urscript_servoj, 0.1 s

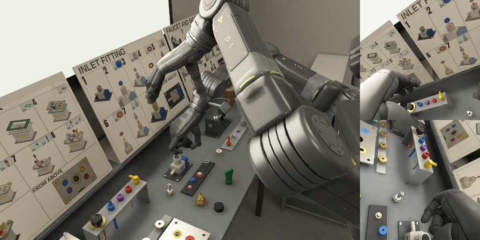R joints 117 36 -100 101 -89 56 -153, 521 -55 96, 0 0 -100, 75 67 0, 15, tips 17 25 106, 17 68 107, 6 43 75, -9 40 66, -21 39 60. L joints 138 21 -85 76 93 -98 56, 500 66 350, 0 0 -100, -100 0 0, 96, tips 15 12 123, 21 -106 124, 4 -106 125, -13 -107 122, -28 -104 102. Torso joints 226. Base. Camera 340 647 638, 23 -83 -51, -97 -23 -6
servoj([2.0430, 0.6216, -1.7401, 1.7610, -1.5466, 0.9727, -2.6696]) # right
rq_move(214) # right
set_thumb([0.017, 0.025, 0.106]) # right
set_index([0.017, 0.068, 0.107]) # right
set_middle([0.006, 0.043, 0.075]) # right
set_ring([-0.009, 0.040, 0.066]) # right
set_little([-0.021, 0.039, 0.060]) # right
servoj([2.4074, 0.3596, -1.4814, 1.3337, 1.6225, -1.7068, 0.9828]) # left
rq_move(0) # left
set_thumb([0.015, 0.012, 0.123]) # left
set_index([0.021, -0.106, 0.124]) # left
set_middle([0.004, -0.106, 0.125]) # left
set_ring([-0.013, -0.107, 0.122]) # left
set_little([-0.028, -0.104, 0.102]) # left
set_torso([0.226])
set_base([0.000, 0.000, 0.0000])

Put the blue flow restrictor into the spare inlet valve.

servoj([2.0283, 0.6151, -1.7488, 1.7745, -1.5718, 0.9567, -2.6487]) # right
rq_move(213) # right
set_thumb([0.018, 0.025, 0.106]) # right
set_index([0.017, 0.068, 0.108]) # right
set_ring([-0.010, 0.040, 0.066]) # right
set_base([0.000, 0.000, -0.0001])
